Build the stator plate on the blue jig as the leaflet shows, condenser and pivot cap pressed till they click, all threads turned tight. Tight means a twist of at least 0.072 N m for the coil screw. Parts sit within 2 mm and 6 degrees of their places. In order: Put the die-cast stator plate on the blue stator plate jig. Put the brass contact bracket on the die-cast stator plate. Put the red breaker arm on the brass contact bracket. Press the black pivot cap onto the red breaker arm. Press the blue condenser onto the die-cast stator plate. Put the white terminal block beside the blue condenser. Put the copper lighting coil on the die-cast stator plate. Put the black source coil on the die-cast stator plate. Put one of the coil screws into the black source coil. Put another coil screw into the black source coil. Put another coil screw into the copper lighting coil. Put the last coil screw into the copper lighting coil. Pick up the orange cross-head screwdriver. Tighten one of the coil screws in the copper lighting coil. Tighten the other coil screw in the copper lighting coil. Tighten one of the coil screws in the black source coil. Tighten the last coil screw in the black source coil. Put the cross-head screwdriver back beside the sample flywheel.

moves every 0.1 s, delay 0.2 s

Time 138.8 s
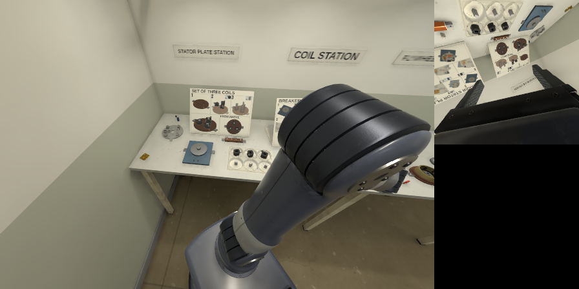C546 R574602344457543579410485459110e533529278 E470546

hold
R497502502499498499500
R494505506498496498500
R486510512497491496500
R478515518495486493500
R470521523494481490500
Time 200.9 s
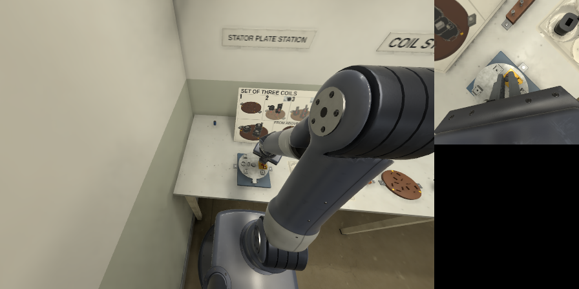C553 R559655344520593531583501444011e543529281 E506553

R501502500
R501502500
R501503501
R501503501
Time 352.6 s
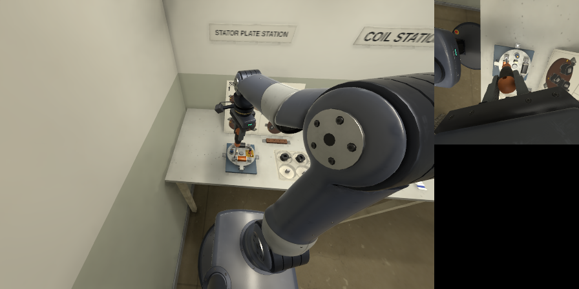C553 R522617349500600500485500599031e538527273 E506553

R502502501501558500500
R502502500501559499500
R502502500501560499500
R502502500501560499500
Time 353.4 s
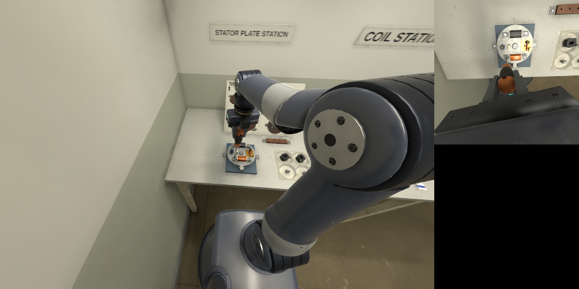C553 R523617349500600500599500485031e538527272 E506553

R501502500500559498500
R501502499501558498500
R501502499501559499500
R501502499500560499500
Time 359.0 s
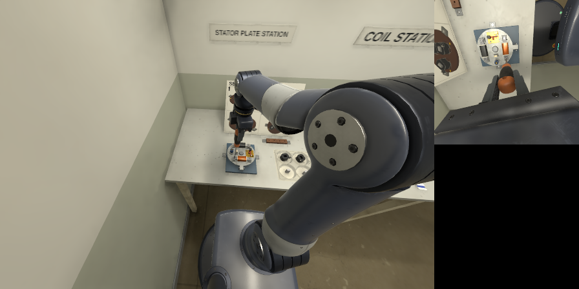C553 R523617348499600500495500400031e538527272 E506553

R501502499500504499500
hold
hold
R502499500
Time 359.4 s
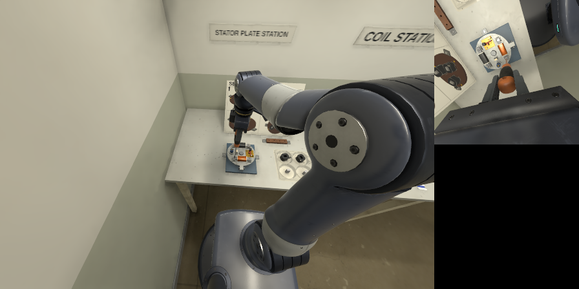C553 R523617348500600500480500402031e538527272 E506553

R502496500500497499500
R502495500500476499500
R501497500500454500500
R501499500500444501500
R501500500500443501500
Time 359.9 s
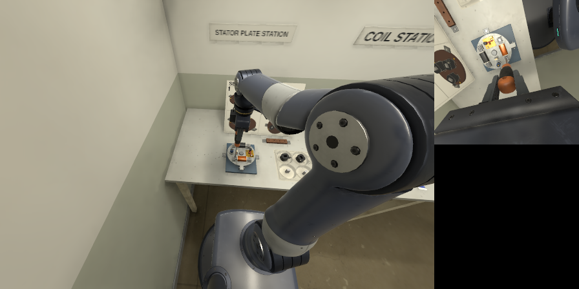C553 R523616349501600500516499401031e538527272 E506553

R501499500500442500500
R500499500500441500500
R500499500500441501500
R501500501500442501500
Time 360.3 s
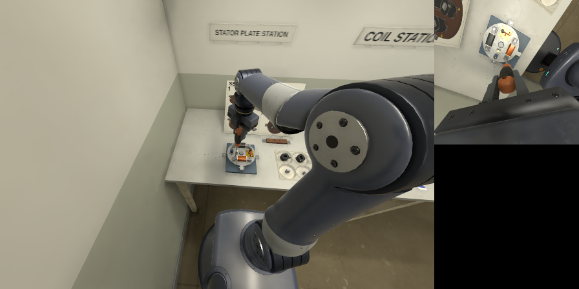C553 R523616349501600500579499439031e538527272 E506553

R501500501500441501500
R500500500500442500500
R500499499500442500500
R500499499500442501500
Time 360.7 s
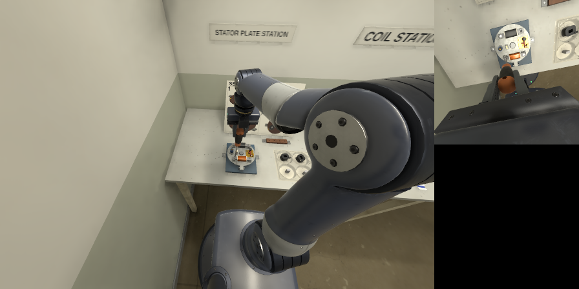C553 R523616349500600500598500522031e538527272 E506553

R500499500500442501500
R500500500501441501500
R499500499501442500500
R500499499500443500500
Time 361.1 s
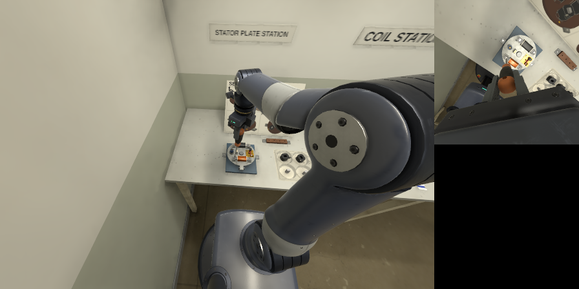C553 R523616349500600500535500594031e538527272 E506553

R500499499500441500500
R500499499500441501500
R500499498500440501500
R501500499500443500500
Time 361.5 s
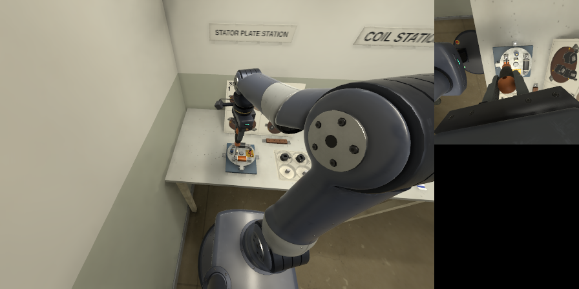C553 R522616349500600500450500587031e538527272 E506553

R501500499501443500500
R501500499500446501500
R501502499500466501500
R501505499500492500500
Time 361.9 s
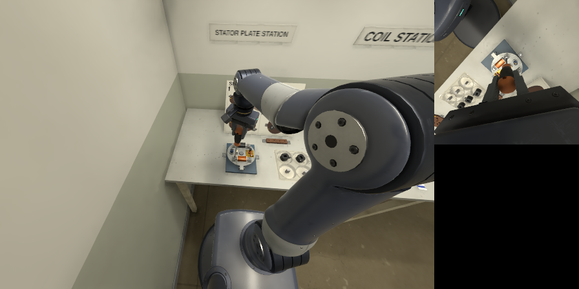C553 R522616349500600500404500529031e538527272 E506553

R501504499500522500500
R500503500500547500500
R500502500500558500500
R500502501500559500500
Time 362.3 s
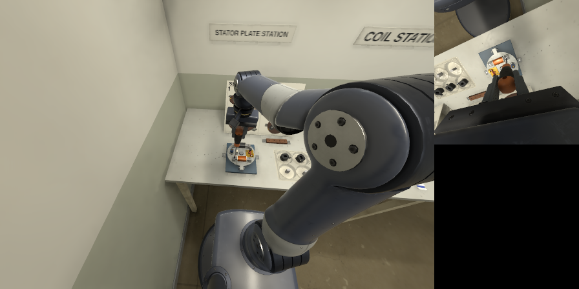C553 R522617349499600500406500533031e538527272 E506553

R501502501500560500500
R501502501500560500500
R501502501500559500500
R501502501501560499500
